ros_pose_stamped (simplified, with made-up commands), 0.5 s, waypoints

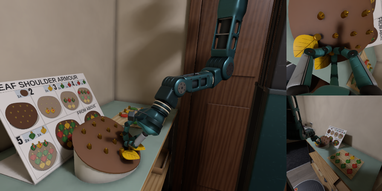R 353 303 73, 68 0 -74, 36 -87 34, 7, tips 0 -16 151, 5 3 151, -12 7 151. Base. Camera 99 794 356, 38 -90 -22, -92 -40 5
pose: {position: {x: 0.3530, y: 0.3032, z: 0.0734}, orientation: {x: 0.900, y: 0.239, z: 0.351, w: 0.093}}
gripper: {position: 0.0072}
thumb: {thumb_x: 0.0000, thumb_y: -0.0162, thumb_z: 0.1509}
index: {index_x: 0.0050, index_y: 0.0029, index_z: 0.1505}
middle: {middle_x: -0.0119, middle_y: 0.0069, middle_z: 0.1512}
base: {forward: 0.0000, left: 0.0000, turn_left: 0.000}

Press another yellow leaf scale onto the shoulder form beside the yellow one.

pose: {position: {x: 0.3525, y: 0.3029, z: 0.0766}, orientation: {x: 0.902, y: 0.240, z: 0.347, w: 0.095}}
gripper: {position: 0.0000}
thumb: {thumb_x: 0.0000, thumb_y: -0.0017, thumb_z: 0.1442}
index: {index_x: -0.0110, index_y: -0.0067, index_z: 0.1392}
middle: {middle_x: 0.0071, middle_y: -0.0051, middle_z: 0.1394}
base: {forward: 0.0000, left: 0.0000, turn_left: 0.001}
